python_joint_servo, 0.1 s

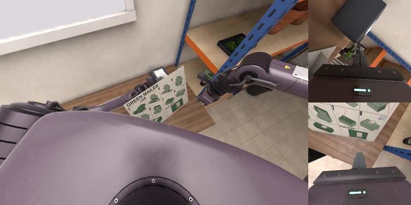R joints 97 51 -108 119 -65 -1 87, 420 -143 1046, 7 20 -98, 94 -34 -1, 0. L joints 10 31 -45 81 9 5 156, 599 106 921, 85 -47 -23, 42 38 82, 0. Torso joints 870. Base. Camera 116 17 1558, 39 12 -91, 28 -96 0
right.servo_j([1.701, 0.898, -1.888, 2.084, -1.132, -0.021, 1.515])
right.gripper.move(0.000)
left.servo_j([0.180, 0.548, -0.790, 1.410, 0.154, 0.086, 2.717])
left.gripper.move(0.000)
torso.move(0.870)
base.move(0.000, 0.000, 0.000)

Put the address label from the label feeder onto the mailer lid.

right.servo_j([1.701, 0.899, -1.888, 2.086, -1.132, -0.023, 1.516])
left.servo_j([0.172, 0.599, -0.761, 1.511, 0.122, 0.015, 2.732])
